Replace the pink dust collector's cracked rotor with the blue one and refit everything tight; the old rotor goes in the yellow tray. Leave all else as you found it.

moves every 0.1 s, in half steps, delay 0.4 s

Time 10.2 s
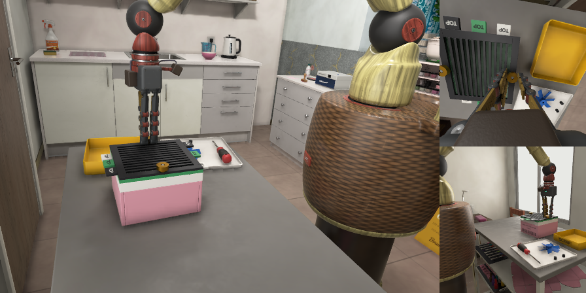C522 R457568444499600500438500578025e534427456

R505496504500390500500
R505496504500390500500
R505496504502392501500
R505496504502392501500
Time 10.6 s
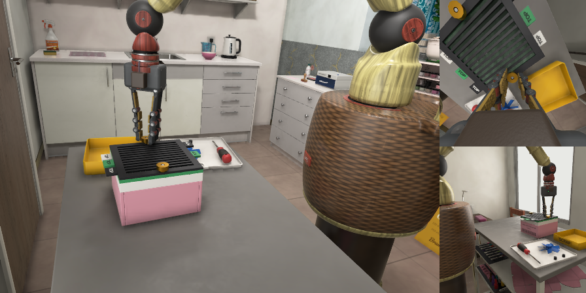C522 R457568444499600500400499508025e535427456

R505496504500390500510
R505496504500390500509
R505496504502400501500
R505496504502438501500
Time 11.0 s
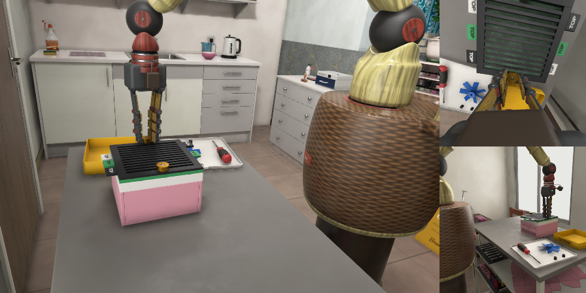C522 R457568444500600500426500432025e535427456

R504496506500476500500
hold
R502496501
hold
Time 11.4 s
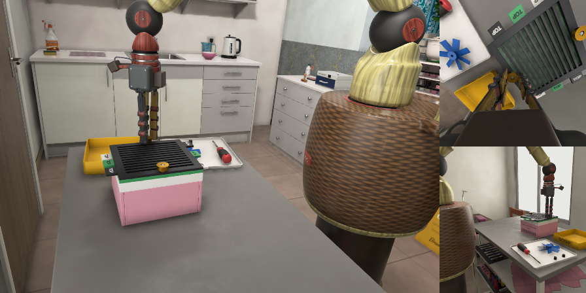C522 R457568444500600500492500400025e535427456

hold
hold
hold
hold
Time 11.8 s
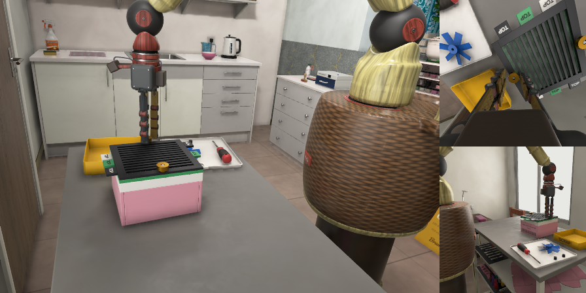C522 R458568444500600500497500400034e535427456

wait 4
R501494503500548500500
R501494503500594500500
R503496503500610500500
R504498502500612500500
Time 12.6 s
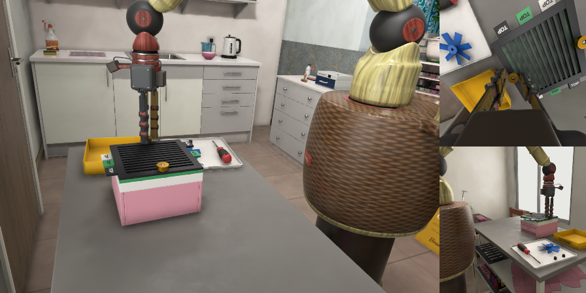C522 R458568444500600500497500400034e535427456

R502496501500612500500
R502496501500612500500
R503496503498612499500
R503496503498612499500
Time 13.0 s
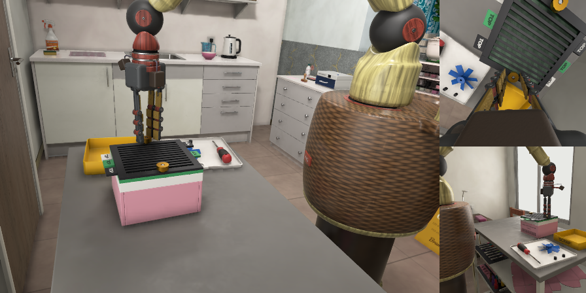C522 R458568444500600500437500423034e535427456

R501496503500612500500
R502496501500612500500
R504498502500612500500
R504496502500614500500
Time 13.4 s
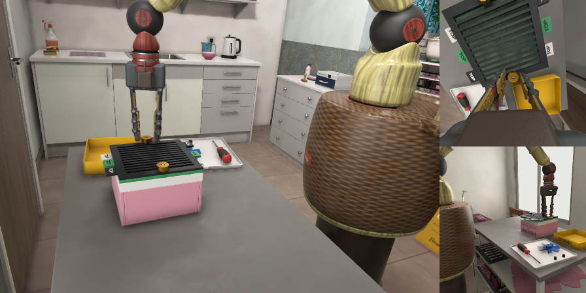C522 R458568444500600500400500496034e535427456

R501496503498614499500
R501496503498612499500
R503498503501612498500
R504496502501612498500
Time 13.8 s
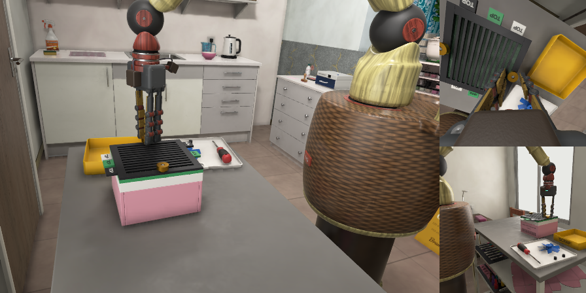C522 R458568444500600500431500572034e535427456

R502496501500612500500
R502496501500612500500
R504496502500612500500
R503496503500612500500
